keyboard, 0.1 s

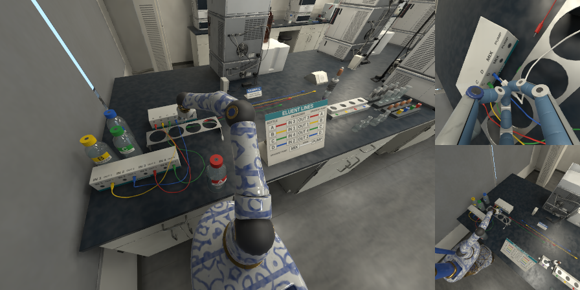R -204 566 741, -20 79 58, 28 61 -74, 0, tips 0 -1 138, 10 3 144, -11 2 144. Base. Camera 717, 0 75 66, 100 0 0

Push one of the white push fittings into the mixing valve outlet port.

> a4 f8 w13 z23
